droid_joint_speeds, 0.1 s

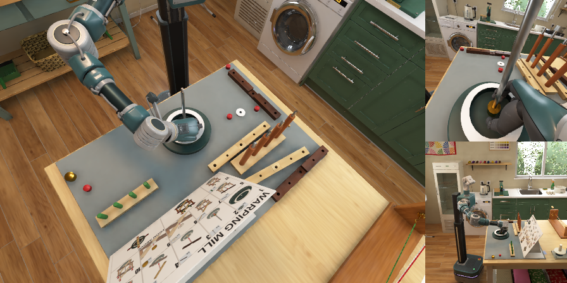R joints 79 45 -93 69 131 -77 -58, 529 -167 47, -41 7 -91, 17 99 0, 41, tips 15 19 125, 24 75 126, 6 75 125, -10 40 66, -22 39 59. Torso joints 719. Base. Camera 882 -275 726, -35 24 -91, 40 91 9

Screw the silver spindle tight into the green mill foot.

[0.08, -0.82, -0.15, -0.86, -0.33, -1.23, -1.47, 0.57, 0.000, 0.000, 0.000, 0.000, 0.000, 0.000, 0.000, 0.000, 0.000, 0.000, 0.000, 0.000, 0.000, 0.000, 0.000, 0.011, 0.000, 0.000, 0.00]
